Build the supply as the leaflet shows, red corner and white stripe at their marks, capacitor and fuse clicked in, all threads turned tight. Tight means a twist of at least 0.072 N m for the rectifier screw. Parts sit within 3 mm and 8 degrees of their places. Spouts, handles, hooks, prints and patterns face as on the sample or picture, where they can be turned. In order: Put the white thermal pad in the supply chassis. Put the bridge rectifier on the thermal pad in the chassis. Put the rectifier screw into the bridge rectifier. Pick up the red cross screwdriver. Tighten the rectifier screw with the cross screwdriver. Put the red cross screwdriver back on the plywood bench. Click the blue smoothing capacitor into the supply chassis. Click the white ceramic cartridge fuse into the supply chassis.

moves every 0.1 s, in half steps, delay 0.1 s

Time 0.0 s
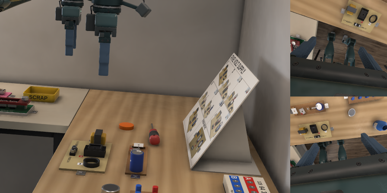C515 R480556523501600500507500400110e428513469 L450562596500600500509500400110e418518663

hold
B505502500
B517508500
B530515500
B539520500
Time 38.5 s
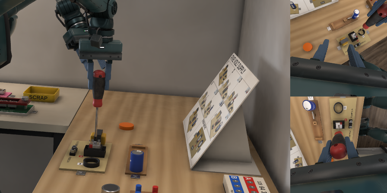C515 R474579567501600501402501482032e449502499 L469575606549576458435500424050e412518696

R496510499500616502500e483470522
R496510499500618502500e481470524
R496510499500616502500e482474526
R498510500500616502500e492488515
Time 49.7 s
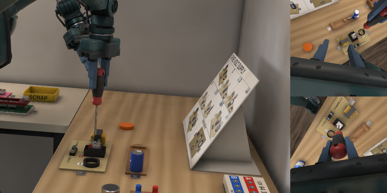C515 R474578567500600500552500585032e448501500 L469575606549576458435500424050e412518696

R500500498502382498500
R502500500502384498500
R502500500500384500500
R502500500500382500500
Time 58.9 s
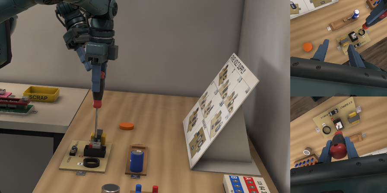C515 R474580567500600500534500594032e452507498 L469575606549576458435500424050e412518696

R498504502500598500500
R500504502500576500500
R500504502500542502500
R500504502500516502500
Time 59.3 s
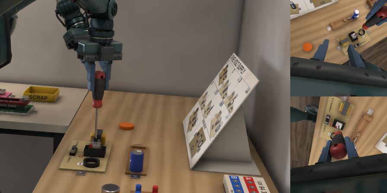C515 R474580567500600500584500554032e449501501 L469575606549576458435500424050e412518696

hold
hold
R500496498502478500500
R498488498502450500500
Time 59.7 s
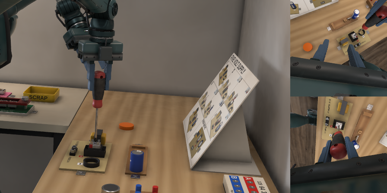C515 R474580567500600500590500543032e449501501 L469575606549576458435500424050e412518696

R500488498502420500500
R500494498500396500500
R500498500500386500500e512526488
R500500500502382500500
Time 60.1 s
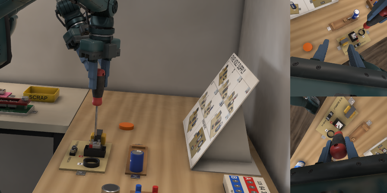C515 R474578567500600500553500585032e451505498 L469575606549576458435500424050e412518696

R500500500502382500500
R502500498502384500500e512524490
R502500500502382500500
R500498500502382498500
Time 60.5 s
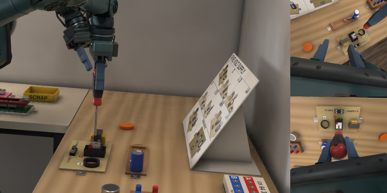C515 R474578566499600500468500595032e453511495 L469575606549576458435500424050e412518696

R500500500500382498500
R500500500500382500500
R502500500500382500500e506520497
R502500500502382500500
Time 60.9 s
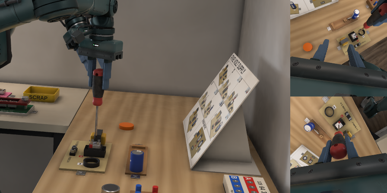C515 R474578567500600500406500535032e456517494 L469575606549576458435500424050e412518696

R500500502502384500500
R500500502500382500500e506518499
R500500500500380500500
R500498502500380500500
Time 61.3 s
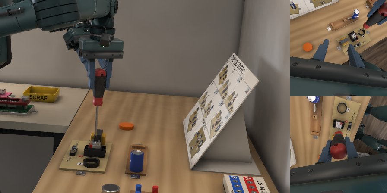C515 R474579567500600500414500449032e457521494 L469575606549576458435500424050e412518696

R500500500502382500500e505516497
R498500502502382500500
R498500502500384498500
R498502500500386498500
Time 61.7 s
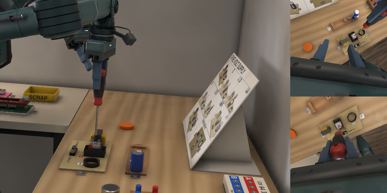C515 R474578567499600501475500403032e458525493 L469575606549576458435500424050e412518696

R500508500500406500500
R500516500500438500500e502510500
R500512500500494500500
R500506500500546500500
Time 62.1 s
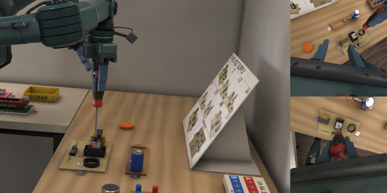C515 R474580567500600500551500414032e459529493 L469575606549576458435500424050e412518696

R500504500500584500500
R502504500500606500500
R502504500500614502500e496482499
R502504498500616502500
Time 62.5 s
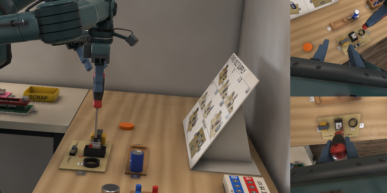C515 R474580567500600500500500400032e459527493 L469575606549576458435500424050e412518696

R500504498500618500500
R500504500498618500500
R500504500498618500500e494480501
R500504498498618500500
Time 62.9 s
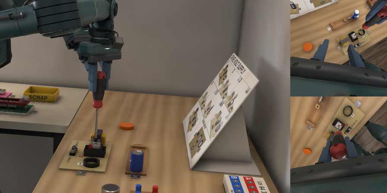C515 R474580567500600500424500435032e458524493 L469575606549576458435500424050e412518696

R498504498500618500500
R498504498500618500500e494478503
R500504500498618502500
R500504500498618502500
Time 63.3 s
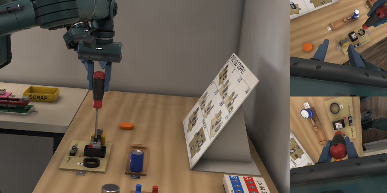C515 R474580567500600501401500517032e456519494 L469575606549576458435500424050e412518696

R498504500498616500500
R498504500500616500500e489474507
R498504500500616502500
R498504500500616502500
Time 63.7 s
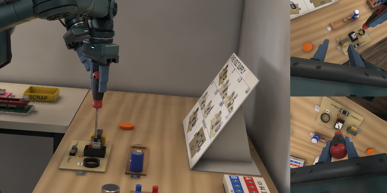C515 R474580567500600500449500586032e455514495 L469575606549576458435500424050e412518696

R498504502498616502500
R498504502498618502500
R498504502500616502500e488470514
R500504500500614502500
